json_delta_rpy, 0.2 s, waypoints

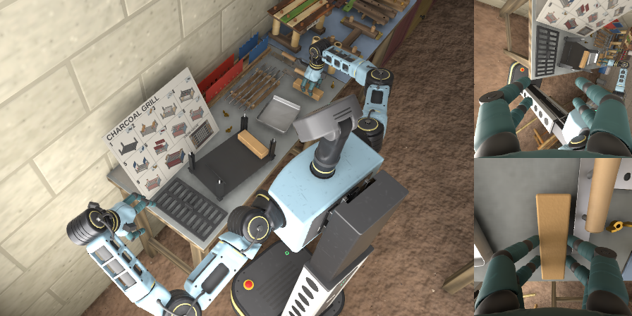R 504 -506 828, 0 0 -100, 23 -97 0, 33, tips 19 -24 130, 19 25 131, -19 25 131, -19 -24 131. L 300 433 1100, 17 -62 -77, 28 -72 64, 66, tips 19 41 131, 19 -41 131, -19 -41 131, -19 41 131. Base. Camera -252 584 2157, 42 -38 -83, -64 -77 3

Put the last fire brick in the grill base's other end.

{"right": {"position": {"x": 0.2, "y": 0.2, "z": 20.2}, "rotation": {"roll": 0.1, "pitch": -0.1, "yaw": 0.0}, "grip": 0.17, "thumb": {"thumb_x": 0.0, "thumb_y": 27.5, "thumb_z": -12.7}, "index": {"index_x": 0.0, "index_y": -42.0, "index_z": -24.0}, "middle": {"middle_x": 0.0, "middle_y": -43.0, "middle_z": -25.0}, "ring": {"ring_x": 0.0, "ring_y": 42.9, "ring_z": -24.0}}, "left": {"position": {"x": -0.1, "y": 0.0, "z": 0.0}, "thumb": {"thumb_x": 0.0, "thumb_y": 0.2, "thumb_z": 0.0}, "index": {"index_x": 0.0, "index_y": 0.1, "index_z": 0.3}, "middle": {"middle_x": 0.0, "middle_y": 0.1, "middle_z": 0.3}, "ring": {"ring_x": 0.0, "ring_y": -0.2, "ring_z": 0.3}}}
